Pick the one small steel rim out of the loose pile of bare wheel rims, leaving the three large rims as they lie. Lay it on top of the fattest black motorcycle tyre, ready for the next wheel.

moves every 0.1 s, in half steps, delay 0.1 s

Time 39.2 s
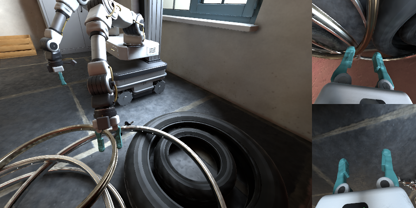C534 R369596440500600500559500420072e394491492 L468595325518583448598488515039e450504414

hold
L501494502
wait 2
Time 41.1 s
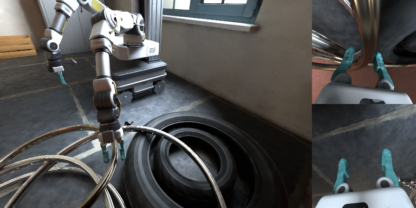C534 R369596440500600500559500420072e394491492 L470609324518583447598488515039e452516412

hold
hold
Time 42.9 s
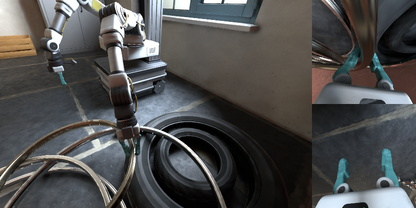C534 R369596440500600500559500420072e394491492 L487606328521587455597488521015e460511410

L549488516501492502500
L537490512501494502500
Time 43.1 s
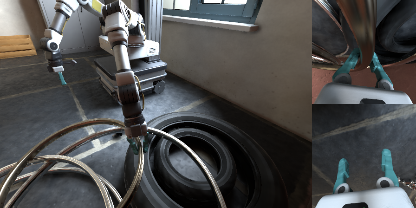C534 R369596440500600500559500420072e394491492 L493605330522587456596487524015e464509410

L519492507
hold
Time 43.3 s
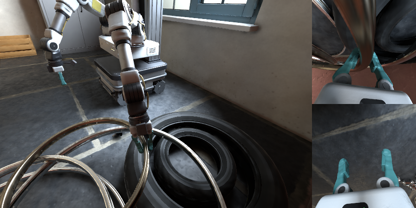C534 R369596440500600500559500420072e394491492 L496604331522588457596488525014e466508410

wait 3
L501496502
L501498502
hold
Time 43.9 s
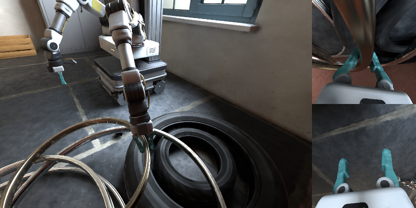C534 R369596440500600500559500420072e394491492 L496604331522588457596488525014e466507410

hold
L500496500
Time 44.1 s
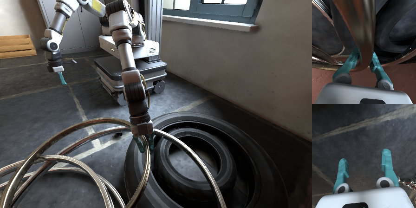C534 R369596440500600500559500420072e394491492 L496604331522588457596488525014e467508410

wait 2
L516496506498496501500
L532494512
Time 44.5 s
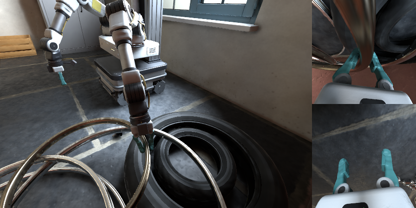C534 R369596440500600500559500420072e394491492 L496604331522588457596488525014e467508410

L555492521499492503500
L568490527498490504500
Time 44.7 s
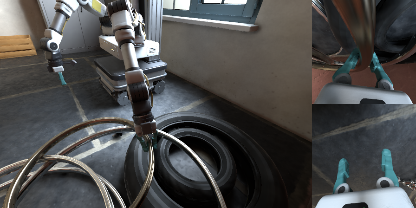C534 R369596440500600500559500420072e394491492 L500604333523587457596488527014e468507411

L581490532498488504500
L588490535497488502500
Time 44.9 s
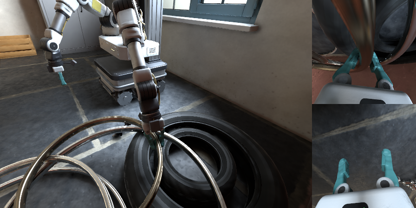C534 R369596440500600500559500420072e394491492 L508604335523588458595489530014e473505411

L591492540498488504500
L590494541496488505500
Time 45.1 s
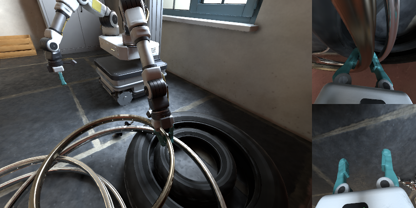C534 R369596440500600500559500420072e394491492 L517603339524587458594490534014e479504412

L588494542496488505500
L589496544495488503500
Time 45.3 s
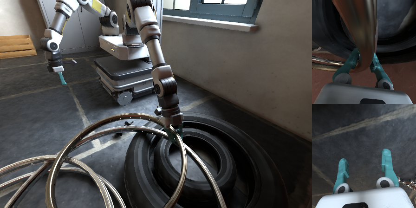C534 R369596440500600500559500420072e394491492 L526603343524587458592492537013e486502414

L584506543494490506500
L578516542494490509500
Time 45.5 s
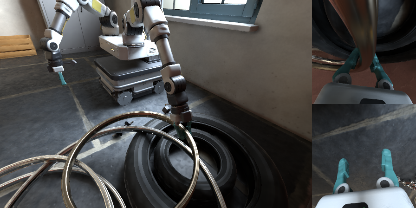C534 R369596440500600500559500420072e394491492 L535603347525587458591494541013e492502416

L574526540492490510500
L568534537491490511500
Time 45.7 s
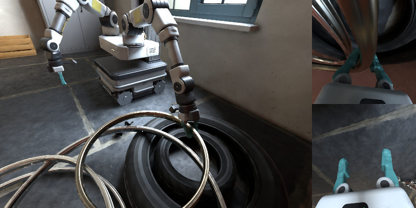C534 R369596440500600500559500420072e394491492 L543606351523587457590498544013e500503419

L562534536491490508500
L563528537492490506500
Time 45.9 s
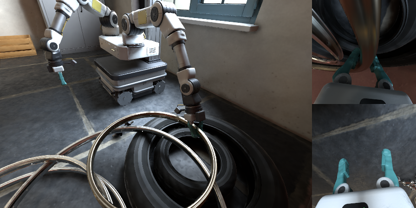C534 R369596440500600500559500420072e394491492 L549610355521587455589502546013e508506423

L569516543496490505500
L578508552499488503500
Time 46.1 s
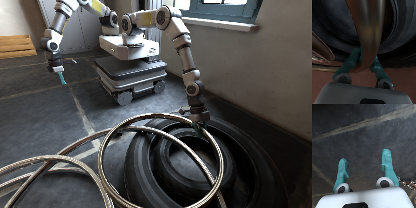C534 R369596440500600500559500420072e394491492 L556613359522586454587504549013e514510427

L581502557501488502500
L580500555499488503500
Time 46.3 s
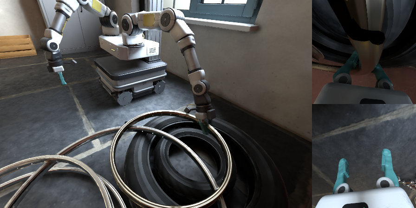C534 R369596440500600500559500420072e394491492 L564613364523587455585505553008e518512430

L581498557499488503500
L578498556499488503500
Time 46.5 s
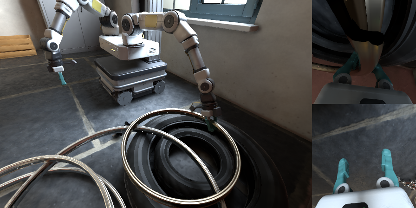C534 R369596440500600500559500420072e394491492 L572614369523587457583506556007e522514434

L570502555497488502500
L561508548495490503500
